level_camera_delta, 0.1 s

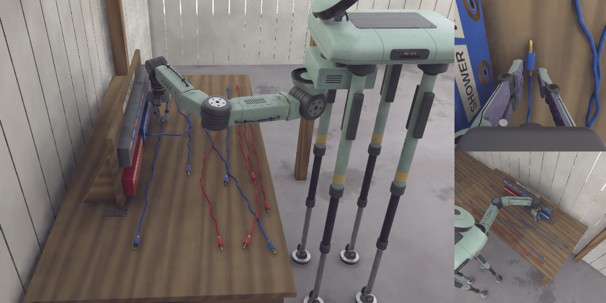R -262 908 1616, 0 99 17, 100 0 2, 22. Base. Camera 938, 1 56 83, 100 -1 0

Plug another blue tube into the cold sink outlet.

R500507500500501500500
